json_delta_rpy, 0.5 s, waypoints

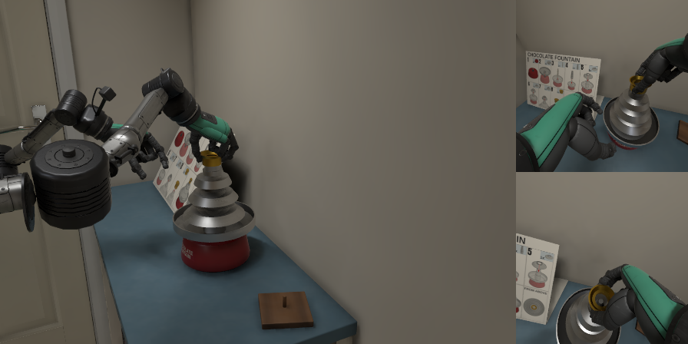R 674 75 261, 9 36 -93, 98 -22 1, 37, tips 15 19 124, 24 69 125, 7 72 125, -10 42 56, -22 42 51. L 552 143 230, 31 -48 -82, -85 -53 -1, 40, tips 15 -9 124, 15 -85 125, 7 -43 74, -10 -40 66, -22 -40 59. Base. Camera 302 -835 567, 45 83 -33, 88 -48 0

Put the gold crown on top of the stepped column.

{"right": {"position": {"x": -0.5, "y": -0.1, "z": 0.4}, "rotation": {"roll": 0.0, "pitch": 0.1, "yaw": 0.0}, "grip": 0.46, "thumb": {"thumb_x": 0.3, "thumb_y": -4.1, "thumb_z": 0.0}, "index": {"index_x": -0.4, "index_y": 2.9, "index_z": -0.2}, "middle": {"middle_x": 0.2, "middle_y": 2.7, "middle_z": 0.0}, "ring": {"ring_x": -0.1, "ring_y": 0.2, "ring_z": -0.2}, "little": {"little_x": 0.5, "little_y": -0.2, "little_z": 0.2}}, "left": {"position": {"x": 0.7, "y": 0.0, "z": -0.7}, "thumb": {"thumb_x": 0.1, "thumb_y": -0.2, "thumb_z": 0.0}, "index": {"index_x": -0.1, "index_y": 0.5, "index_z": 0.0}, "middle": {"middle_x": 0.0, "middle_y": 0.0, "middle_z": 0.1}, "ring": {"ring_x": 0.0, "ring_y": -0.1, "ring_z": -0.7}, "little": {"little_x": 0.1, "little_y": 0.0, "little_z": 0.1}}, "base": {"forward": -0.2, "left": 0.0, "turn_left": 0.0}}
